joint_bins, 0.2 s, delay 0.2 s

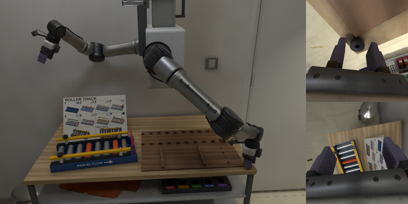R joints 77 18 -52 90 48 -107 52, 635 -90 540, 50 0 -87, 0 -100 0, 94. L joints -49 33 -93 75 -60 -63 89, -419 221 30, 0 0 -100, -68 -73 0, 43. Torso joints 520. Base. Camera 95 1270 810, -2 -93 -37, -100 4 -3

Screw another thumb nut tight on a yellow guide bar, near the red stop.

128 128 128 128 128 128 128 255 128 127 128 126 128 129 129 118 128 128 128 128
